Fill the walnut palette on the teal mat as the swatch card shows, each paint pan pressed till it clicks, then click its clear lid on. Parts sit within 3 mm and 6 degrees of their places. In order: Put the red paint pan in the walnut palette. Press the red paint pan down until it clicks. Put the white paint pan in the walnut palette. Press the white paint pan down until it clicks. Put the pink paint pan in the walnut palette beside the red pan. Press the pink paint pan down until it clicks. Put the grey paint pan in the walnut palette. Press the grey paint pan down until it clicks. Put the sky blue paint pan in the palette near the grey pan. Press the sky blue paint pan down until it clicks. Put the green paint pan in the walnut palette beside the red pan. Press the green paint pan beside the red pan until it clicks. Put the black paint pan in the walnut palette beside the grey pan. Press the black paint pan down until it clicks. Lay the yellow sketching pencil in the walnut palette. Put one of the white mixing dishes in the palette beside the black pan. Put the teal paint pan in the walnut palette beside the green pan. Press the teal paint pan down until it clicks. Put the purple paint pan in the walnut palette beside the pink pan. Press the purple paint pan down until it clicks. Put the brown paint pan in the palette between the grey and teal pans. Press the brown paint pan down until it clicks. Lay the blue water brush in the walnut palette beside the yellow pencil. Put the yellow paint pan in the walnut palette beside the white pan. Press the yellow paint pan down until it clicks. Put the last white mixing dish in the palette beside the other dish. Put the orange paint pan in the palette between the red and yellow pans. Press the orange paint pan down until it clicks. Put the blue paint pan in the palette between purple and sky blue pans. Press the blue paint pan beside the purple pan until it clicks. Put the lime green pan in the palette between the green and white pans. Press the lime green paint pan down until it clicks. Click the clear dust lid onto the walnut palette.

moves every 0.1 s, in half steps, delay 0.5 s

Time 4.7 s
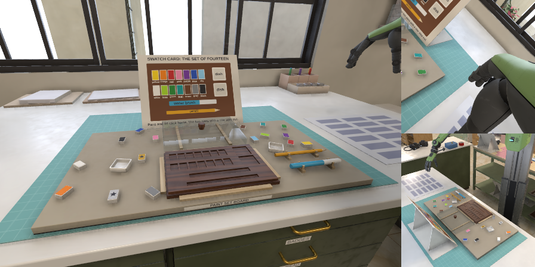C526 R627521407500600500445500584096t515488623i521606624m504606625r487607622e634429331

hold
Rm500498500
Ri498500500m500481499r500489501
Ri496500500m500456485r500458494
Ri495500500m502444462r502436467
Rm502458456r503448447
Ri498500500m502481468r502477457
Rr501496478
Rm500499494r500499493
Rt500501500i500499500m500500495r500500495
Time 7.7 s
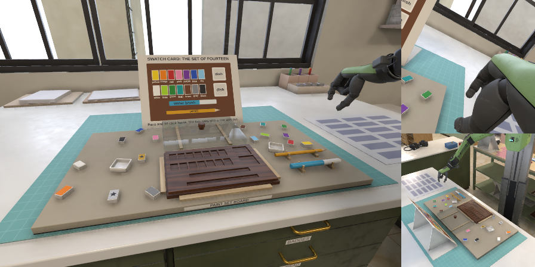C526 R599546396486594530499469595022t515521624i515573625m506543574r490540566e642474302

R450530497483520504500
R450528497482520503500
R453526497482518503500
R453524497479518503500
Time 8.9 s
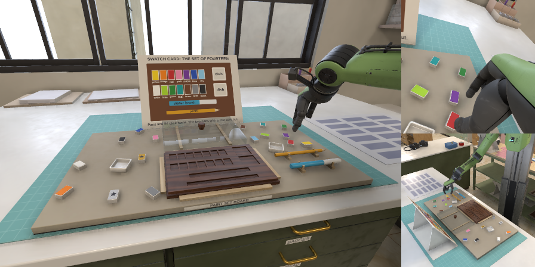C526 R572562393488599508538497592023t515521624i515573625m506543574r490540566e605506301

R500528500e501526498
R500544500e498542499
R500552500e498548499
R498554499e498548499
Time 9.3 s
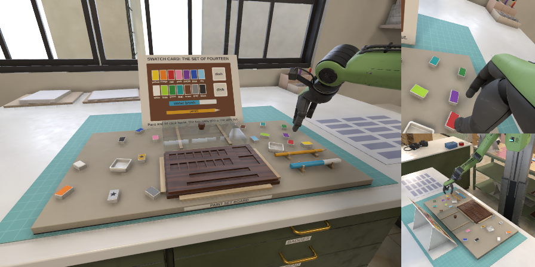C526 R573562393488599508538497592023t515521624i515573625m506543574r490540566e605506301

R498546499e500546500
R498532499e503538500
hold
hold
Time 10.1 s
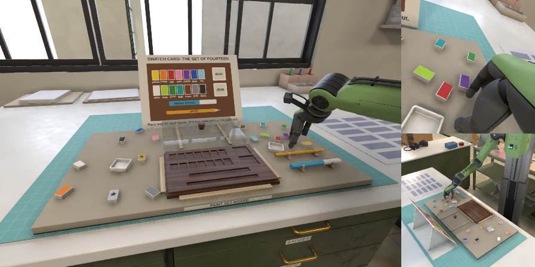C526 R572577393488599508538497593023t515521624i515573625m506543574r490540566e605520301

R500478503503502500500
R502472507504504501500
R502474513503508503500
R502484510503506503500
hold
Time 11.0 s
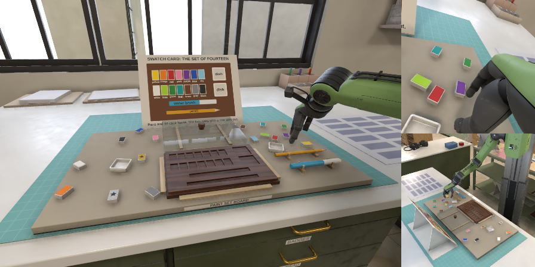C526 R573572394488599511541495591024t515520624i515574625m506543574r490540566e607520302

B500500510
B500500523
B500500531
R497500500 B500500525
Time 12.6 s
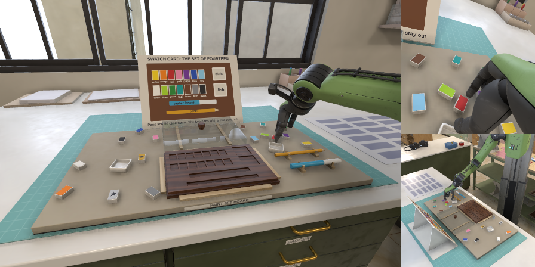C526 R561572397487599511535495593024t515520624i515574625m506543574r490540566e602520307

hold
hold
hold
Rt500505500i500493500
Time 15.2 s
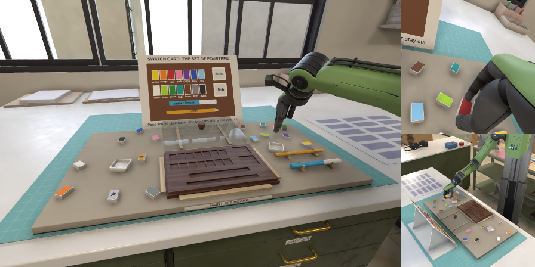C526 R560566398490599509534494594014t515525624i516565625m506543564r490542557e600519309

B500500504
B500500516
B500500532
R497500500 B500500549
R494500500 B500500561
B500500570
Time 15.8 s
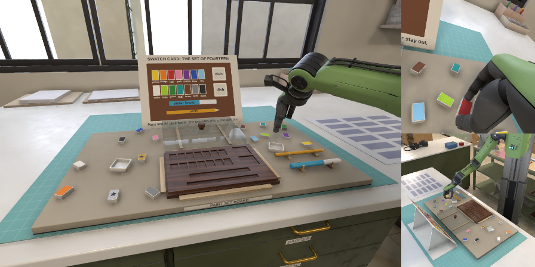C526 R560566398490599509534495594015t515525624i516565625m506544563r490542556e600519309

B500500573
B500500573
B500500568
B500500558
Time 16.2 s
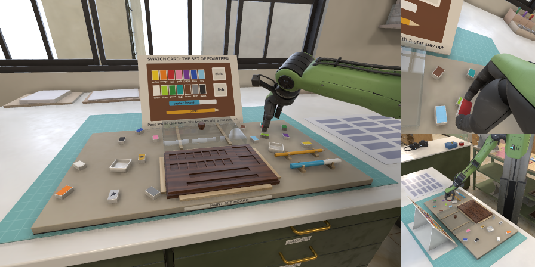C526 R547566399489599509527495596015t515525624i516565625m506544563r490542556e594519313

B500500545
Rt502513497i501489497m500501499r500501500 B500500528
R503498500 B500500512
R504500501
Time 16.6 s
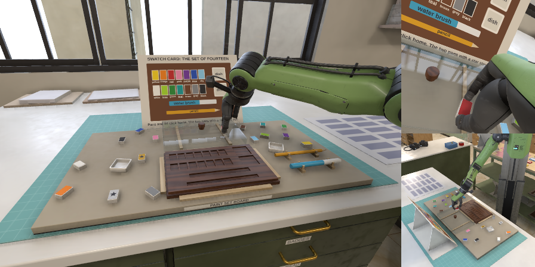C526 R513566395488599506507495600015t515525624i516565625m506544563r490542556e576519321

hold
R501500498
hold
hold
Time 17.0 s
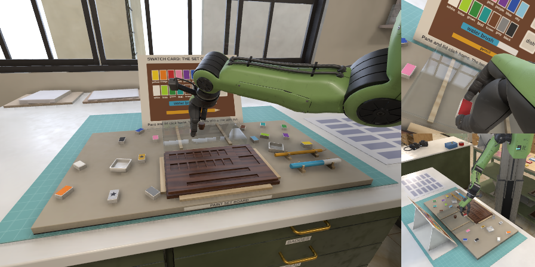C526 R492566389488599504493495600015t515525624i515565625m506545563r490543556e564519324

R500498494
R497494469498494496500
R495488441494490492500
R494492424492486491500
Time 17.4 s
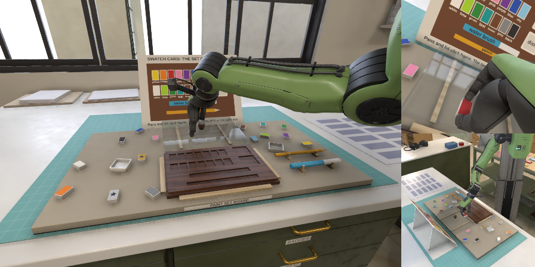C526 R492566389487599505493495600015t516525624i515565625m506545562r490543556e564519324

R493500425491486489500
R492520438489486491500
R494532458491490492500
R497526476494494495500
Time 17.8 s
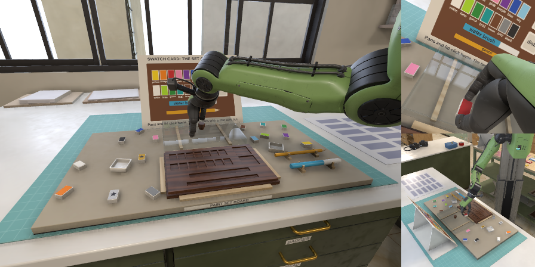C526 R492566387488599504492495600015t516525624i515565625m506545562r490543556e565519324

hold
hold
R498500499
R498502499500500500500
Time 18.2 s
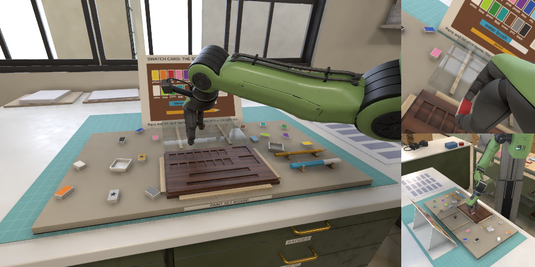C526 R491566373495600497482502598015t516525624i515565625m506545562r490543556e565523318

R500512500498500499500
R502522501497498497500
R502522501
R500516500
R499508502
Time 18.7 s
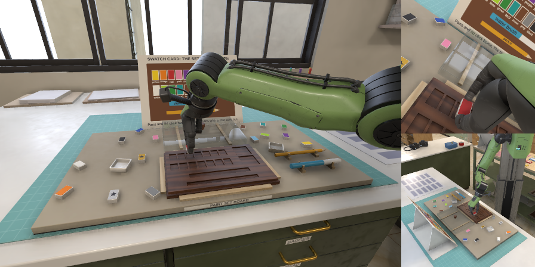C526 R491569370497600494479505598015t516525624i515565625m506545562r490543556e565524315

R497504503t500512497
R495502503
R495502503
hold
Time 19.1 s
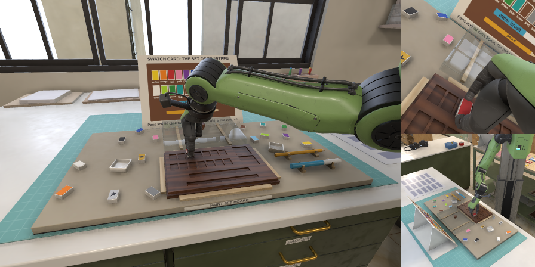C526 R491573370499600493479507597015t516525624i515565625m506545562r490543556e564524315

hold
hold
Rt501506499i501495499
Rt501500500i500499500
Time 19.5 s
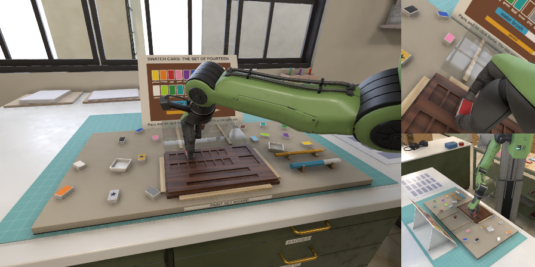C526 R490574370498600493478507597015t515525624i515565625m506545562r490543556e563524315

Rt500498500i500502500
Rt500497500i500503500
hold
hold
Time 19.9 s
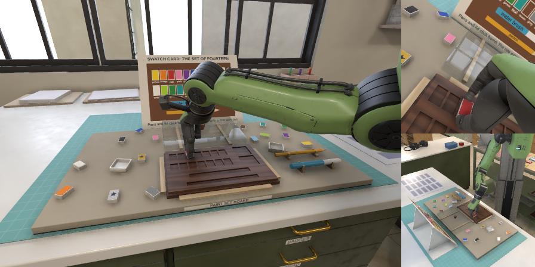C526 R490574370498600493479507597015t515525624i515565625m506545562r490543556e562524315

R500492500
R500478500501502498500i500501500
R506472487i500502500m500499504r500499503
R515480460497502500500i500503500m500499506r500499505
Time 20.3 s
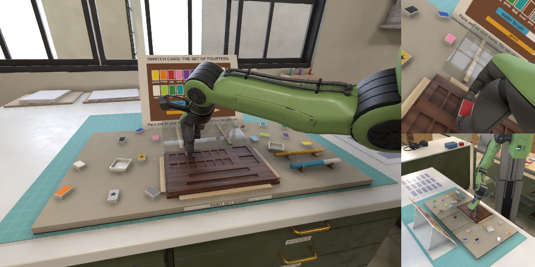C526 R490574370498600493478507597019t515522624i515567625m506545562r490543556e562524315

R520496454496502502500r500499505
R511508472496502502500m500500506r500499505
R501520493m500500506r500499505
R495528503497500500500m500500502r500498504
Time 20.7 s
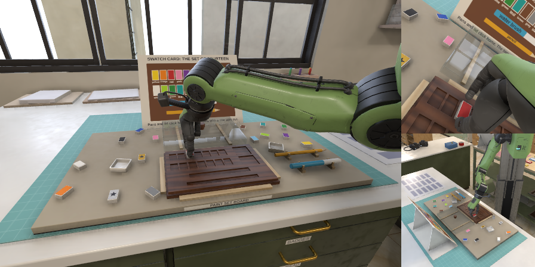C526 R490571370499600493479507598021t515522624i515569625m506545562r490543556e563524315

R496524505m500500502r500499503
R500520500i500503501m500500502
R500504497i500504502m500500502
R498482496500500497500i500505502m500500502
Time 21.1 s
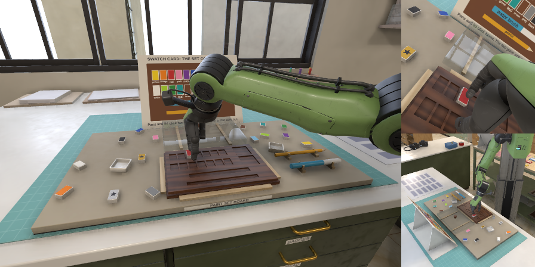C526 R493570364498600491480508598021t515522624i515572625m506544570r490542562e567525313

R497472497500500497500i500505502
R497478497i500501500
Ri500499500
hold
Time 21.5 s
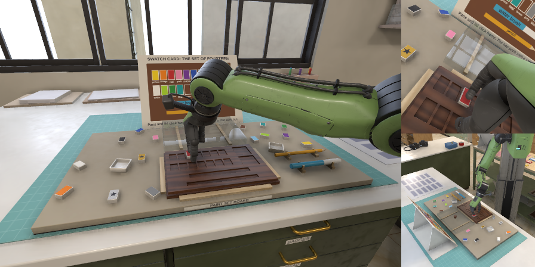C526 R493572364497600491480508598020t515522624i515569624m506544573r490540566e566525312

R500498500500500500500
R499500502i500499500 B500500505
B500500519
B500500538
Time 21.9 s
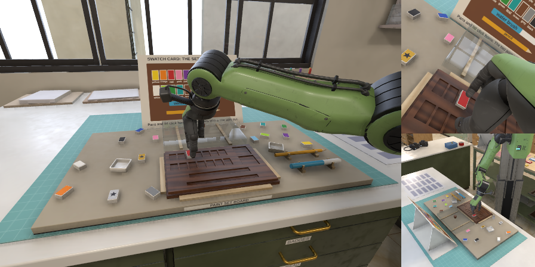C526 R492568364498600491480508598022t515522624i515574626m506544574r490540566e566525313

R497498497 B500500553
B500500558
B500500553
R500500500 B500500539
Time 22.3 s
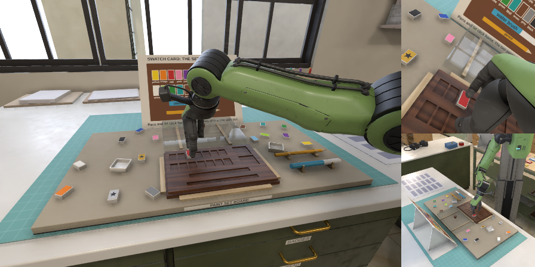C526 R491568364498600491480508598022t515522624i515573626m506544574r490540566e566525313

R502500501 B500500519
hold
R503500500
hold
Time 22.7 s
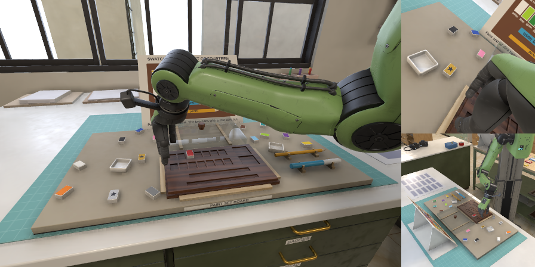C526 R473568354499600491466508594022t515522624i515572626m506544574r490540566e555525315

R500500500
hold
hold
hold
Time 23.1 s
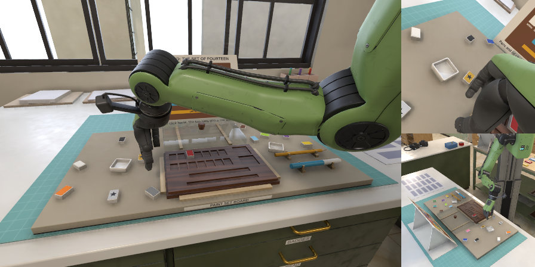C526 R467568350500600491461508592022t515522624i515572626m506544574r490540566e549525315

R469492505503486500500t500498501i500502500
R437486512508472499500
R409490517508468499500t500498500
R397498520507470501500
R391500520506472505500
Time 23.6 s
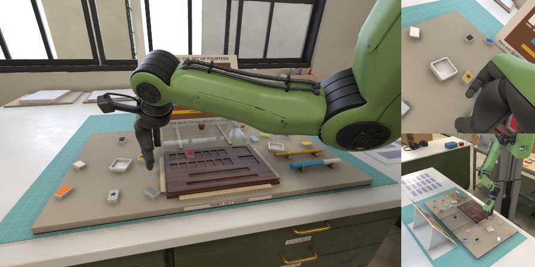C526 R467568350500600491461508592022t515522624i515572626m506544574r490540566e550525315

R392502521508474506500
R394506520508474506500
R395512518507472504500
R409526514510472501500
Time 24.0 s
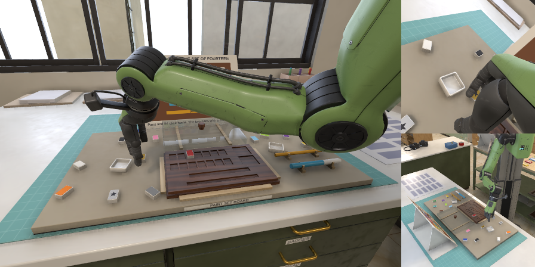C526 R457566352501600495448505585025t515520625i515574626m506544574r490540566e541525315

R429540513511472499500
R461548506510476498500
R486542504508484496500
R500526500
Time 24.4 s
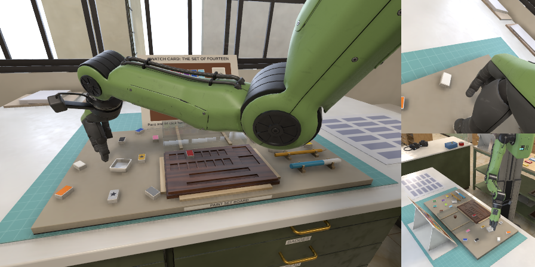C526 R434567357499600500432500574025t515519624i515574626m506544574r490540566e521523314

hold
R501502498500500500500
hold
Rt501504500i500495499
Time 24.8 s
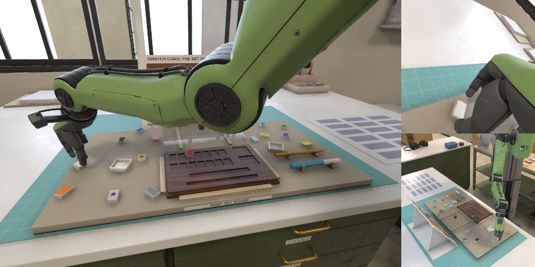C526 R419574359500600506420496559025t515519624i515574626m506544574r490540566e506517313

Rt501510500i500494499
Rt501507500i500494500
Rt500504500
Rt500499500i500501500
Rt500504499i500496499m500500499r500500499
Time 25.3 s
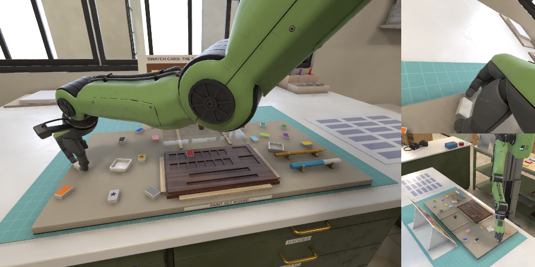C526 R419577359501600508417496556025t515519624i515574626m506544574r490540566e505516313

Rt500509498i501491498m500500497r500500497
Rt501513497i502487497
R502496501500502500500m500500497r500500497
R504478501496510505500t501513497m500500497r500500497
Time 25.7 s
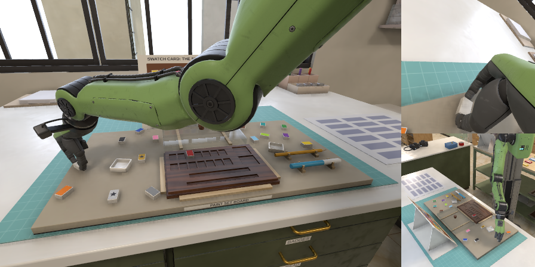C526 R419577359501600508417496556016t515526624i515570625m506544574r490540566e505516313

R513458500492518509500m500500497
R543452499489528509500t501512497m500500497r500500497
R572460498489532507500m500500497r500501497
R599476498489534504500
R612488495492532501500m500500497r500501497
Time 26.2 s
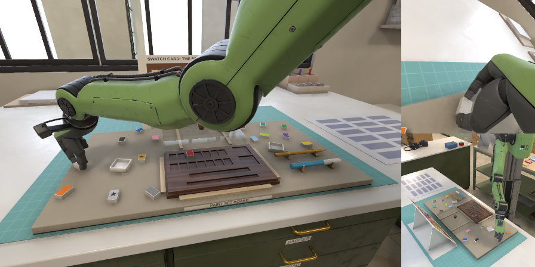C526 R419577360500600507418496557014t515527624i516568625m506544571r490540563e505516313

R617496495494530498500
R619498493494530498500m500500497r500501498
R619498493495530496500
R618500490495530496500
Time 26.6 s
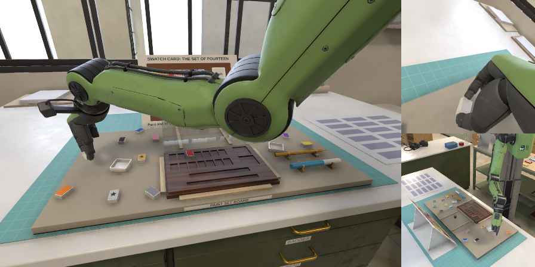C526 R429568359495600501431496572013t515528624i516568625m507544567r490541559e515520314

R616502491495532496500m500501499r500501500
R610506491494536498500
R589510494494536500500
R564516496495532503500
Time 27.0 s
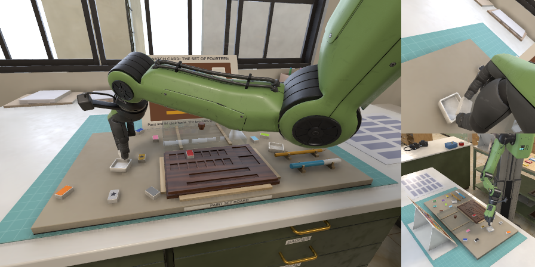C526 R453567358495600498449499586013t515528624i516568625m507544564r490542556e537524317

R531512497496520502500
hold
hold
R500500500
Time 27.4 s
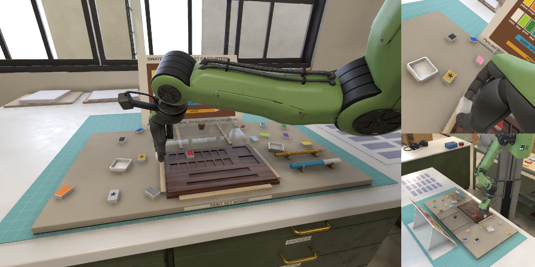C526 R476567356496600496470503595014t515528624i516568625m507545563r490543556e557521320

R500502500
R501510498497504500500
R500520497496506502500t502512497i500489497
R500520497496504502500
